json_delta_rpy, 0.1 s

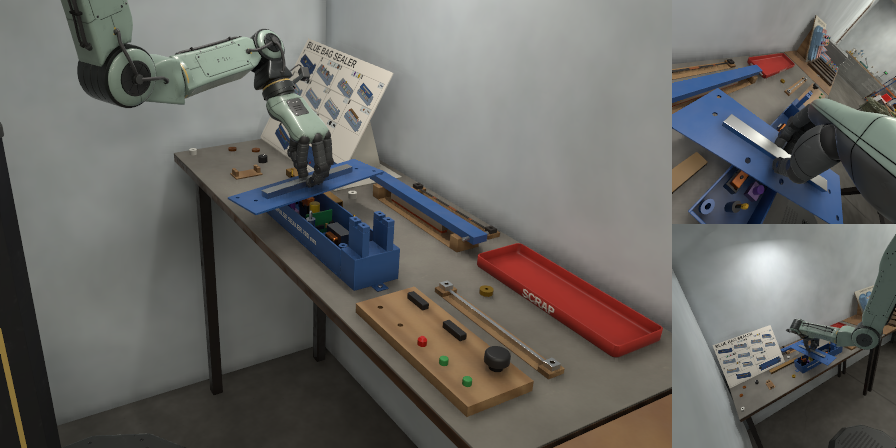R 510 2 120, 0 0 -100, 11 -99 0, 15, tips 19 40 148, 31 74 150, 8 74 150, -13 50 68. Base. Camera -225 -1154 671, 51 74 -43, 83 -56 2

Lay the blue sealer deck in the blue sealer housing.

{"arm": {"position": {"x": -0.5, "y": -1.8, "z": 3.1}, "rotation": {"roll": 0.0, "pitch": 0.1, "yaw": 4.0}, "grip": 0.00}}
